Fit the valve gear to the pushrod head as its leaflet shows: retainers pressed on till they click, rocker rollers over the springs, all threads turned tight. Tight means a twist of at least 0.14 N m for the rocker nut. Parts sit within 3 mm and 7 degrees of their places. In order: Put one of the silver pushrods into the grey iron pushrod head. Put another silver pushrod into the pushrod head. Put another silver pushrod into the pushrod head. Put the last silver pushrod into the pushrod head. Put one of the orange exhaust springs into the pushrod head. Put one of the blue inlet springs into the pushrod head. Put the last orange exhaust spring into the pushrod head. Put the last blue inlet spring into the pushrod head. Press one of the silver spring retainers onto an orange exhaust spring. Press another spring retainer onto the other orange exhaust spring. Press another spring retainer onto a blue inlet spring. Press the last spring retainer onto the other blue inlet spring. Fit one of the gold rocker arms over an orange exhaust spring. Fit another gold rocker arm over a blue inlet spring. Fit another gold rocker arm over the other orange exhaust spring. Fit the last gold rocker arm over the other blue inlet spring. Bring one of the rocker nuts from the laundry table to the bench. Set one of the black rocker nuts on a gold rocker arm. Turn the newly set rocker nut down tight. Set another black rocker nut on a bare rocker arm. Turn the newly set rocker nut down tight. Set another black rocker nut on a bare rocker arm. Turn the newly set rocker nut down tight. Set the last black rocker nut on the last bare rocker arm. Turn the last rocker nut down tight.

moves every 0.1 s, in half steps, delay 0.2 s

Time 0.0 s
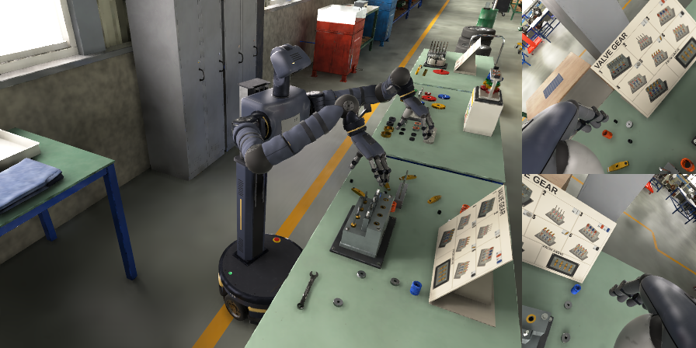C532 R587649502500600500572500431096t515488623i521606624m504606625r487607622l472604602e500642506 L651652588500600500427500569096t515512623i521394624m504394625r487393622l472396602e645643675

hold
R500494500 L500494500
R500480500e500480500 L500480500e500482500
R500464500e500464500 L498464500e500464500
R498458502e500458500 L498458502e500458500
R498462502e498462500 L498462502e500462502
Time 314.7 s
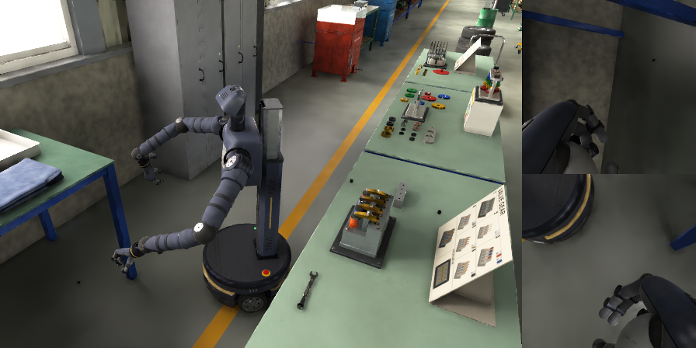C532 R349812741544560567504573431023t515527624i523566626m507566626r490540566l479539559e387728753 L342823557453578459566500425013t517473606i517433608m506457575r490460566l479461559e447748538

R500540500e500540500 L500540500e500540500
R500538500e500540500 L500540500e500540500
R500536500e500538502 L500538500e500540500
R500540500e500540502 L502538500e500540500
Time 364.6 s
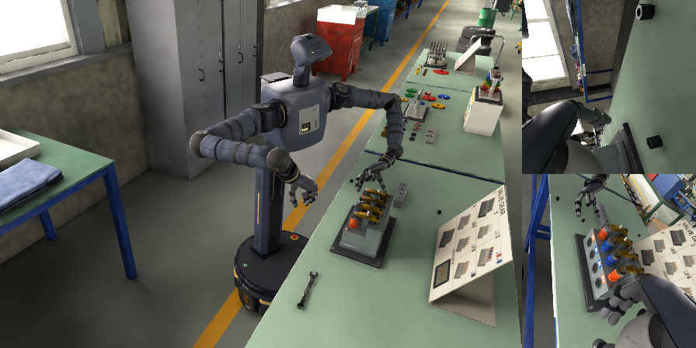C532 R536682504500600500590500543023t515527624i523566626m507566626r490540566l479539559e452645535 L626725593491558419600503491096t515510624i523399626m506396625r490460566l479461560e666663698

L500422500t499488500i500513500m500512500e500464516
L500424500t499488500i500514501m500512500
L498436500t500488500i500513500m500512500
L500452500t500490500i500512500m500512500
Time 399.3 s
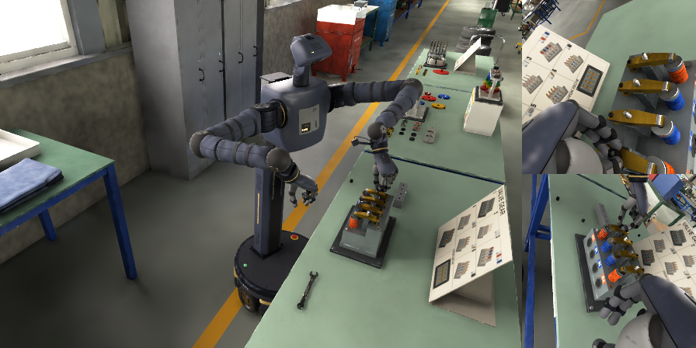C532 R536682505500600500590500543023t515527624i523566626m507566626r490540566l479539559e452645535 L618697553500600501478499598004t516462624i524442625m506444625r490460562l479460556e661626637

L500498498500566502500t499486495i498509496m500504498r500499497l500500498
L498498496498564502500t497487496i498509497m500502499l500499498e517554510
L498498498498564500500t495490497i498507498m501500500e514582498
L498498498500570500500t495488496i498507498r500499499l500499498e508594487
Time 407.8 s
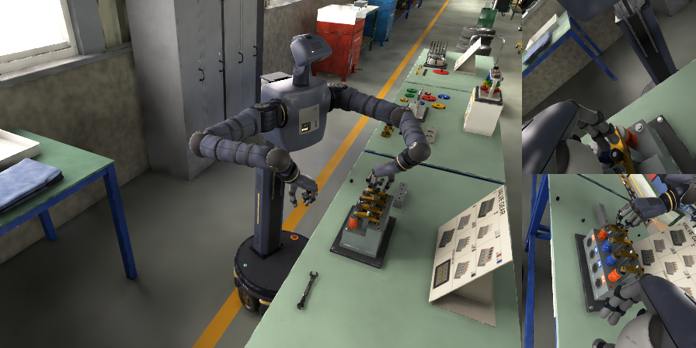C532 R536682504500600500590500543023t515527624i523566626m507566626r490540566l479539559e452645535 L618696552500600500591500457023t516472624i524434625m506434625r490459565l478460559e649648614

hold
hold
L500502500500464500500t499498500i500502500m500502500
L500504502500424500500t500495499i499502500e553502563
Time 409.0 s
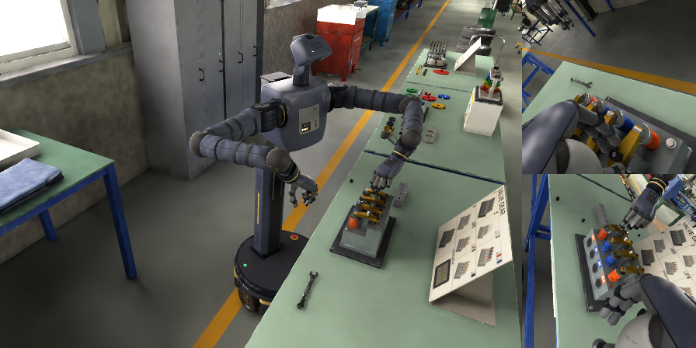C532 R536682504500600500590500543023t515527624i523566626m507566626r490540566l479539559e452645535 L618697552500600501577499564020t515471624i524436626m506436626r490459566l478460559e665643639

L498500502500436500500
L498502502502434500500e495488493
L498500500500432500500e501526490
L502500500498446500500e501536488
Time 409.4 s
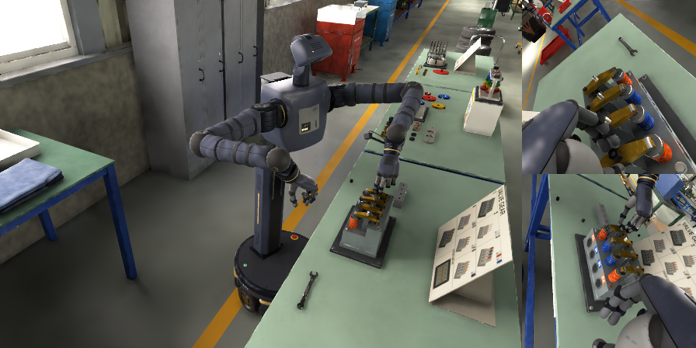C532 R536682505500600500590500543023t515527624i523566626m507566626r490540566l479539559e452645535 L618697553501600500533500595020t515471625i523436626m506436626r490460566l478460559e665630643

L502498498498474500500
L500498500500492500500
hold
L500500500
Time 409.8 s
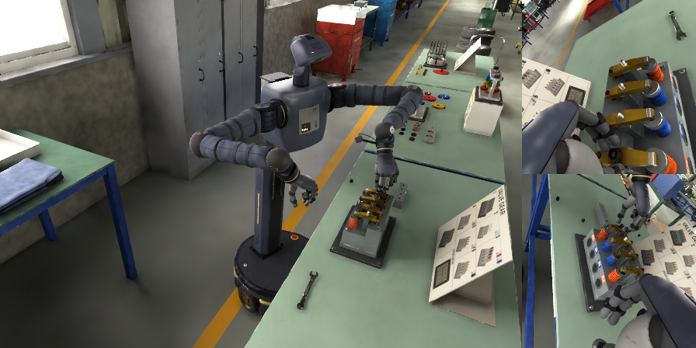C532 R536682504500600500590500543023t515527624i523566626m507566626r490540566l479539559e452645535 L618697553500600500496500600020t515471625i523436626m506436626r490460566l478460559e665635641

Lt500494500i500506500m500505500
hold
Lt500494500i500506500m500506500
Lt500494500i500505500m500506500
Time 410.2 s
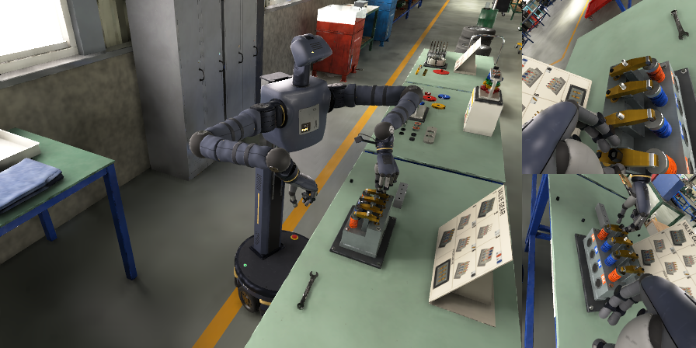C532 R536682504500600500590500543023t515527624i523566626m507566626r490540566l479539559e452645535 L618697553500600500495500600018t515470625i523437626m506436626r490460566l478460559e665635641

Lt500495500i500501500m500506500
Lt500500499i500501499m500506500
Lt500495498i499505498m500502499
Lt501489496i499509497m499504497r500500498l501500499
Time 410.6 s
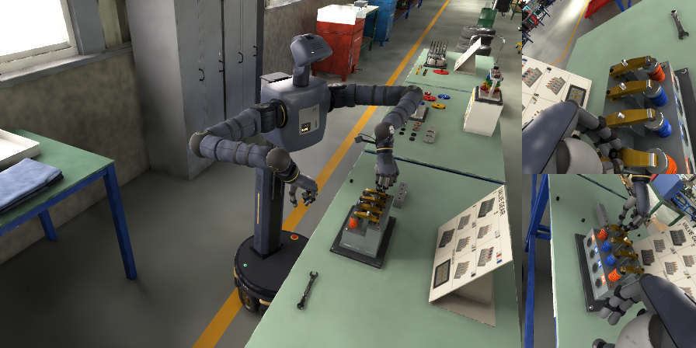C532 R536682504500600500590500543023t515527624i523566626m507566626r490540566l479539559e452645535 L618697553500600500495500600007t515465625i524441627m506444626r490460566l478460559e665635641

Lt501484495i498510497m499505496r500500497l501500497
hold
L500498500500516500500m500504498r500500497
L500500500500544500500i498509497r500500497l500500498
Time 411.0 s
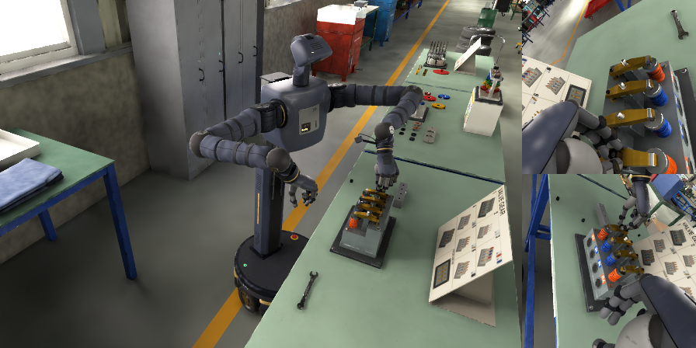C532 R536682504500600500590500543023t515527624i523566626m507566626r490540566l479539559e452645535 L618697553500600500495500600004t515463624i524443626m506446625r490460564l479460557e665635641

L500500498500562500500l500500498
L500498498500568502500t501485495i498510497m500505498r500500497l500499498
L500498498500570502500r500500497l501499498
L498498498498570500500t498484494i498511496l500499498
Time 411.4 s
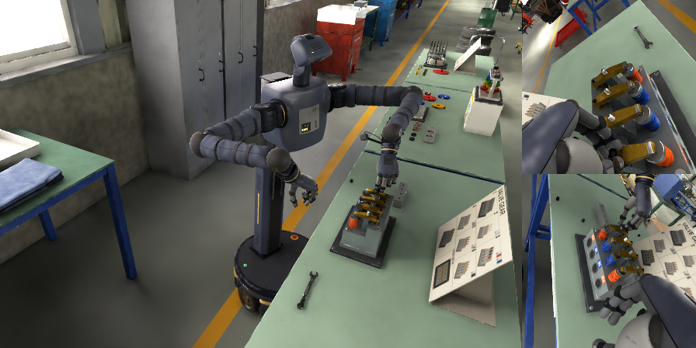C532 R536682505500600500590500543023t515527624i523566626m507566626r490540566l479539559e452645535 L618697553500600501530499595003t517463624i524443626m506447624r490460561l479460555e666636643

L498500498498570500500t497482493i497512495r500499497l500499498
L498500498500570500500t495482493m500501499l500500498
L498498498500570500500t493482493i497513495l500499498e483526458
L496498500500572500500m500499500r500499499
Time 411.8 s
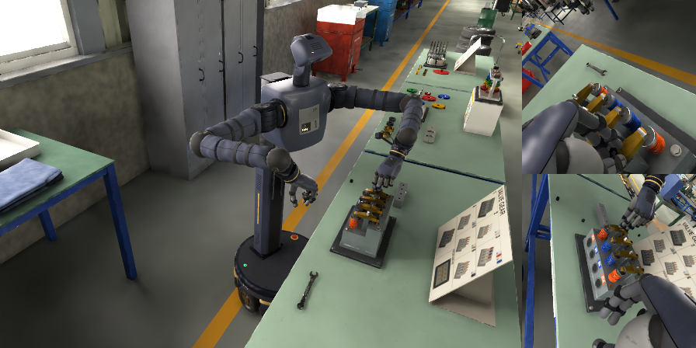C532 R536682505500600500590500543023t515527624i523566626m507566626r490540566l479539559e452645535 L618697552500600500574500568002t521462624i524441626m506450623r490460558l478459552e666644641

L496500500500572498500
L496500500500570498500
L494498499500554500500i496515495m501498501r500498499
L494498499500526500500
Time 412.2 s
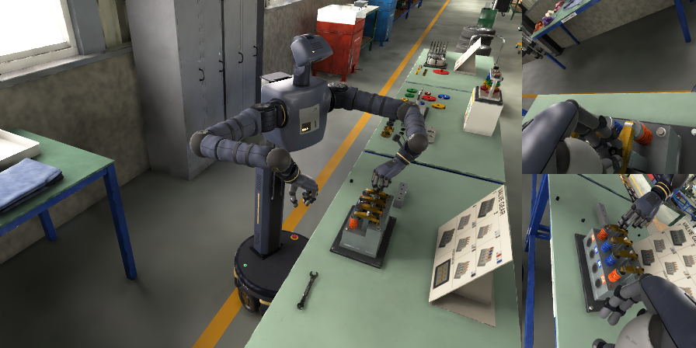C532 R536682505500600500590500543023t515527624i523566626m507566626r490540566l479539559e452645535 L619697552500600500598500521000t516461624i525441626m505451622r490459557l478458551e661649632

hold
Lt495484494i496516494m501496503
L494500501502502498500
hold
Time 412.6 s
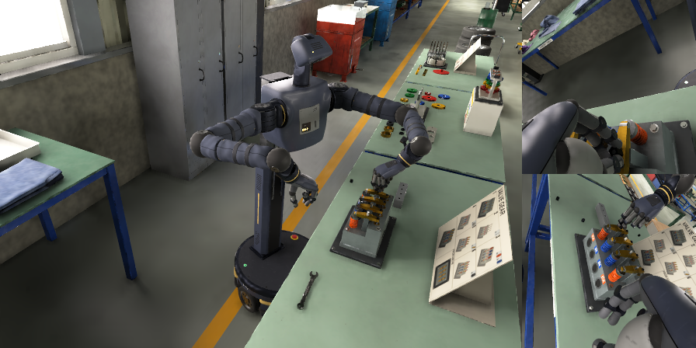C532 R536682505500600500590500543023t515527624i523566626m507566626r490540566l479539559e452645535 L618697552499600499600501504000t517462624i525441627m506452622r490457556l478458551e658651626

Lt497483493m501494503r499500500
Lt503493498i499507498m500497502
Lt505503501i500499500m500499500r501500500
Lt506505501i500498500m500498500r501500500
Lt505505501i499496500m500496500
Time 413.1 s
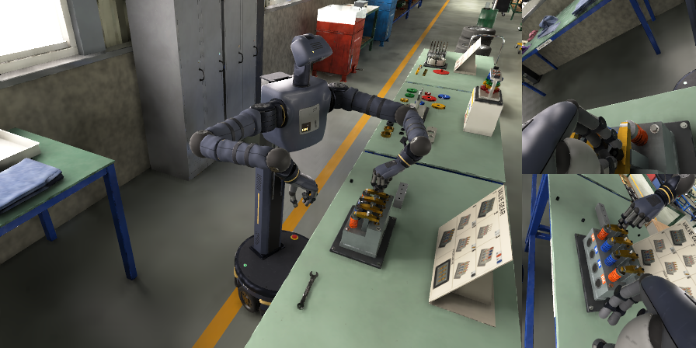C532 R536682504500600500590500543023t515527624i523566626m507566626r490540566l479539559e452645535 L618697552499600500600501503000t509459623i525442627m506452623r490457556l478458551e658651625

Lt503504500i499496500m500495500
Lt502507500i500493500m500488502r499501502l500501501
Lt502509500i500494499m500483503r499502504l501503503
Li500497499m501482503l500501504
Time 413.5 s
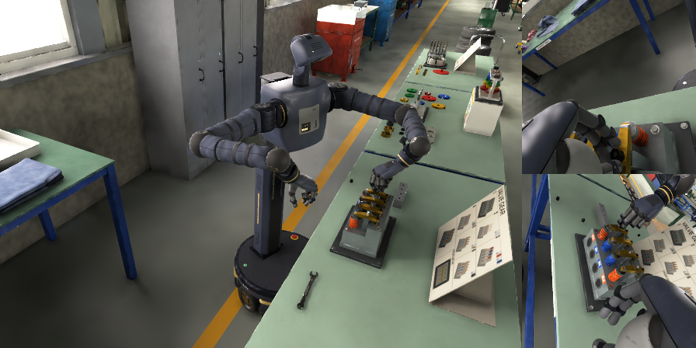C532 R536682504500600500590500543023t515527624i523566626m507566626r490540566l479539559e452645535 L618697552500600500600501503008t514466624i524437627m506448622r491457556l478458551e658651625

Lt500502500m501492501r500501506l500501503
Lm500499500l500501506
Li500501500m500503500r500501504
Lr500500502
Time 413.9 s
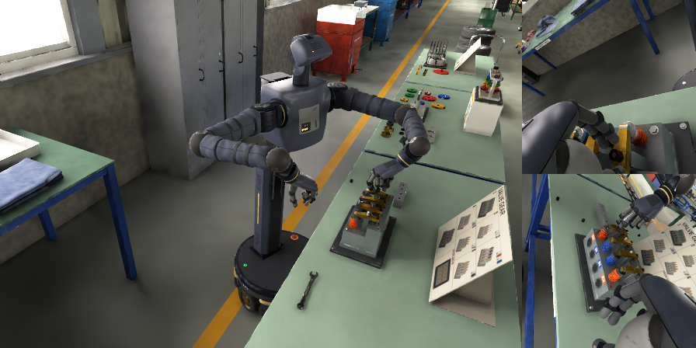C532 R536682505500600500590500543023t515527624i523566626m507566626r490540566l479539559e452645535 L618697552500600500600500503026t515473624i524433626m507431625r490459562l478460555e658651625

L502498500r500500502e500490498
L500494500
L500490500
L500488500r500500501
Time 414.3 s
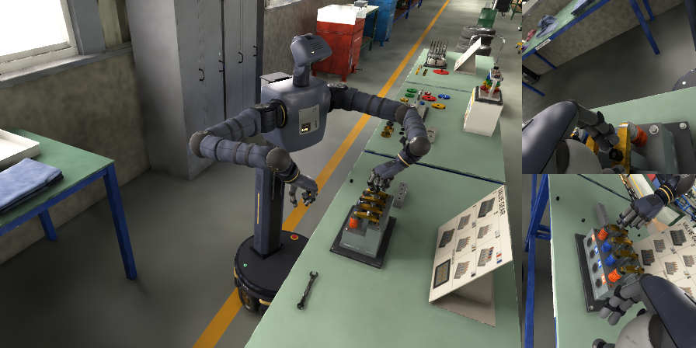C532 R536682505500600500590500543023t515527624i523566626m507566626r490540566l479539559e452645535 L618697552500600500600500503023t515472624i524434626m506434625r490460565l478461559e658649625

L500490502
L500494502
hold
hold
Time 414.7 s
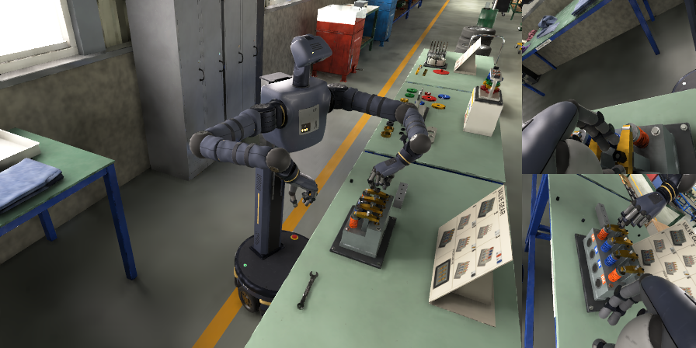C532 R536682505500600500590500543023t515527624i523566626m507566626r490540566l479539559e452645535 L618695552500600500600500503023t515472624i524434626m506434625r490460566l478461559e658648625

L502478500
L508456499500496500500
L530456502500478500500
L558470505500460500500
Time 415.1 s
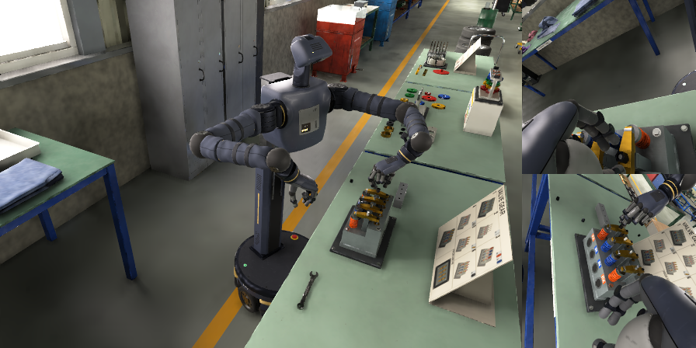C532 R536682504500600500590500543023t515527624i523566626m507566626r490540566l479539559e452645535 L619690552500600500600500504023t515472624i524434626m506434625r490460566l478461559e658646626

L582498506498446500500e535492563
L594526505500438500500e533502564
Re498508500 L598540506500436500500e528510566
L596540506500434500500e525510561
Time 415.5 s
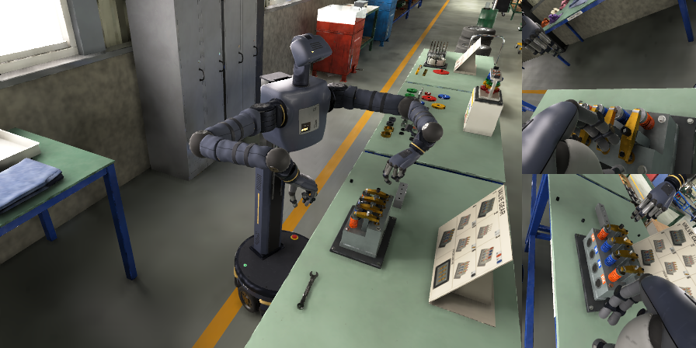C532 R536682504500600500590500543023t515527624i523566626m507566626r490540566l479539559e452645535 L632688552500600500593500536023t515472624i524434626m506434625r490460566l478461559e663644634

L594538505500434500500
L596538506500434498500
L598538506498434498500
L598540506498434500500
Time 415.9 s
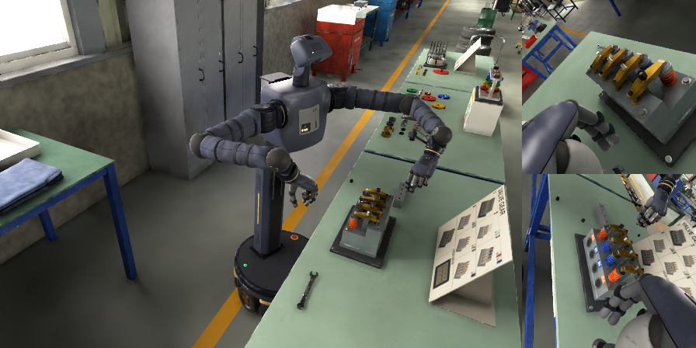C532 R536682504500600500590500543023t515527624i523566626m507566626r490540566l479539559e452645535 L654697554500600500564500577023t515472624i524434626m506434625r490460566l478461559e668647647

L596540506500434500500e507496525
L596540504500434498500
L596538504500434498500
L596540506500434498500
